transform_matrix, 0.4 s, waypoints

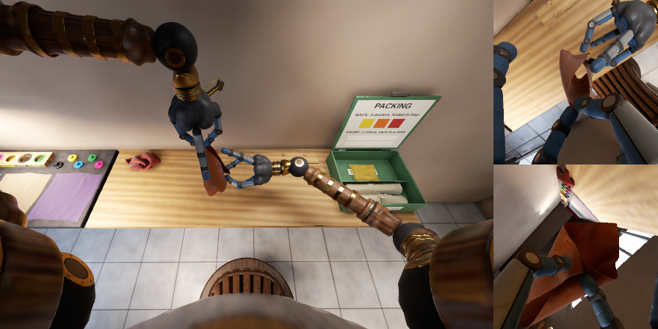R 519 73 198, 0 99 -14, -100 0 0, 24, tips 0 -22 178, 146 0 158, 0 22 177, -145 0 158. L 500 136 409, 0 0 -100, 18 -98 0, 0, tips 0 9 177, 115 0 177, -1 -9 176, -124 0 174. Base. Head 0 56. Camera 107 0 872, 56 0 -83, 0 -100 0
right matrix: 0.002 -1.000 0.000 0.519 -0.141 0.000 0.990 0.073 -0.990 -0.002 -0.141 0.198; gripper: 0.024; thumb: 0.000 -0.022 0.178; index: 0.146 0.000 0.158; middle: 0.000 0.022 0.177; ring: -0.145 0.000 0.158
left matrix: 0.984 0.176 0.002 0.500 0.176 -0.984 -0.002 0.136 0.002 0.003 -1.000 0.409; gripper: 0.000; thumb: 0.000 0.009 0.177; index: 0.115 0.000 0.177; middle: -0.001 -0.009 0.176; ring: -0.124 0.000 0.174
base: 0.000 0.000 0.000
head: -0.001 0.978

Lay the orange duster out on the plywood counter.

right matrix: 0.002 -1.000 0.001 0.525 -0.140 0.001 0.990 0.075 -0.990 -0.002 -0.140 0.198; gripper: 0.018; thumb: 0.000 -0.019 0.179; middle: 0.000 0.019 0.178
left matrix: 0.984 0.176 0.002 0.500 0.176 -0.984 -0.002 0.136 0.002 0.002 -1.000 0.409; thumb: 0.000 -0.006 0.167; middle: 0.000 0.015 0.159; ring: -0.130 0.000 0.171
